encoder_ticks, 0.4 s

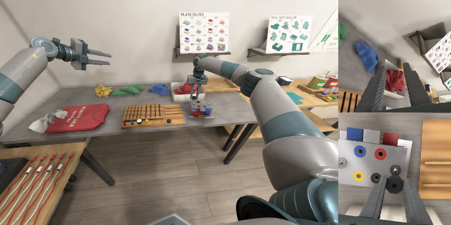R joints 92 41 -93 58 -88 89 -143, 754 -428 143, 0 0 -100, 35 94 0, 31. L joints 87 27 -61 61 -78 48 -136, 906 92 416, 57 -74 -35, -3 -45 89, 34. Torso joints 679. Base. Head -18 41. Camera 138 -27 613, 72 -24 -66, -31 -95 0
3096,2512,995,2705,1046,3065,424,31,3037,2360,1359,2746,1155,2600,505,34,679,0,0,2048,1840,2512

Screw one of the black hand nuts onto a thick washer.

3094,2520,994,2722,1045,3062,435,20,3037,2360,1359,2746,1155,2600,506,34,679,0,0,2048,1840,2512
